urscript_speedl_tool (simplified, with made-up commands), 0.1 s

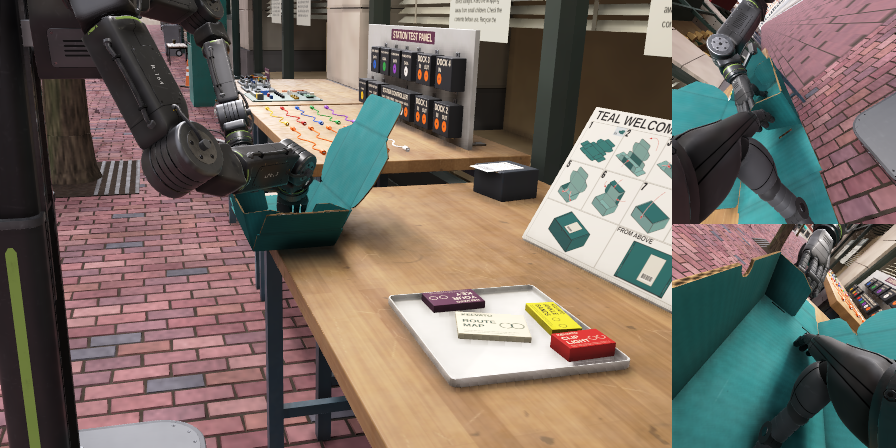R -98 439 1379, 1 100 2, -9 -2 100, 81, tips 13 -32 88, 17 110 90, 4 112 90, -11 111 87, -26 106 69. L -209 404 1561, 3 100 -5, -41 6 91, 81, tips 13 31 89, 18 -110 90, 3 -111 91, -10 -111 88, -26 -106 69. Base. Camera 1236, 0 29 96, 100 -1 0

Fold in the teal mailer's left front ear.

right: speedl(in_tool([0.000, 0.000, 0.000, 0.00, 0.00, 0.00]), a=5)
right: rq_move(0)
right: set_thumb([0.000, 0.000, 0.000])
right: set_index([0.000, 0.000, 0.000])
right: set_middle([0.000, 0.000, 0.000])
right: set_ring([0.000, 0.000, 0.000])
right: set_little([0.000, 0.000, 0.000])
left: speedl(in_tool([-0.006, -0.070, 0.045, 0.00, 0.04, 0.58]), a=5)
left: rq_move(0)
left: set_thumb([0.000, 0.000, 0.000])
left: set_index([0.000, 0.000, 0.000])
left: set_middle([0.000, 0.000, 0.000])
left: set_ring([0.000, 0.000, 0.000])
left: set_little([0.000, 0.000, 0.000])
set_base([0.000, 0.000, 0.00])
